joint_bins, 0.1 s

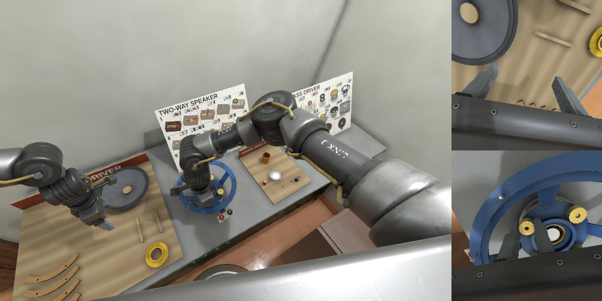R joints 77 -8 -117 82 -64 -9 -111, 424 30 72, 0 0 -100, 92 39 0, 23. L joints 86 53 -118 118 -63 -17 87, 398 354 132, 0 0 -100, -91 -42 0, 88. Torso joints 874. Base. Camera 124 -10 763, 61 -9 -79, -15 -99 0

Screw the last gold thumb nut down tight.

124 130 136 127 122 123 166 0 128 128 128 128 128 128 128 203 128 128 128 128
